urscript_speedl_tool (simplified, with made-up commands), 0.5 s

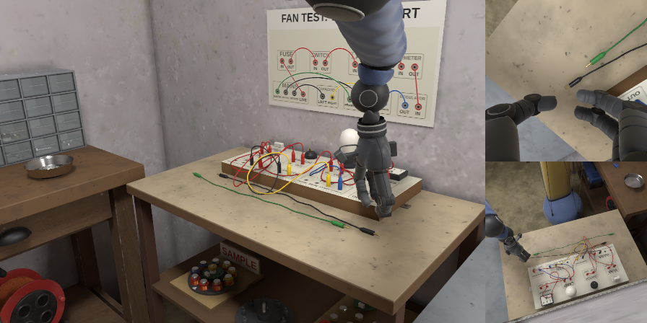R 286 422 877, 11 99 0, -4 0 100, 28, tips 0 -26 159, 15 25 160, -15 25 160. Base. Camera 496, -1 32 95, 100 4 0

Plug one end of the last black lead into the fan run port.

speedl(in_tool([0.025, 0.036, 0.019, 0.00, -0.05, 1.17]), a=5)
rq_move(208)
set_thumb([0.000, 0.000, 0.000])
set_index([0.000, 0.000, 0.000])
set_middle([0.000, 0.000, 0.000])
set_base([0.000, 0.000, 0.000])
